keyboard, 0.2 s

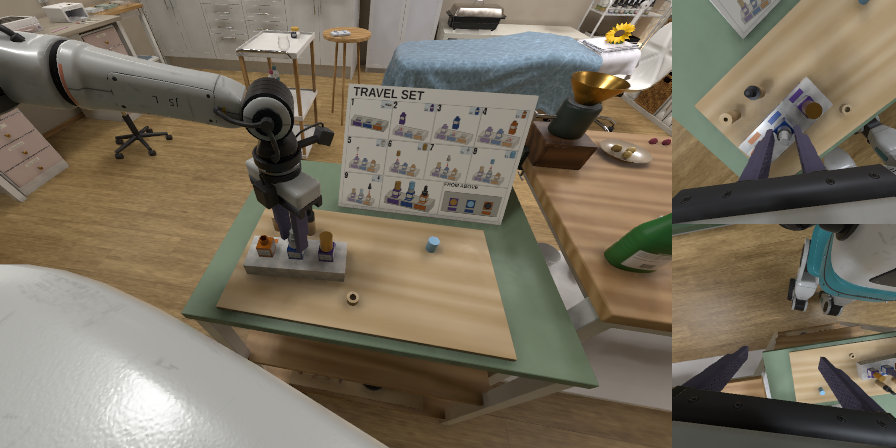R 303 158 23, 0 100 0, -89 0 45, 128. L -84 410 329, 0 100 0, 73 0 -68, 36. Base. Head 27 48. Camera 506, 0 74 67, 100 0 0

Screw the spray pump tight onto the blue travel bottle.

L> q4 x16
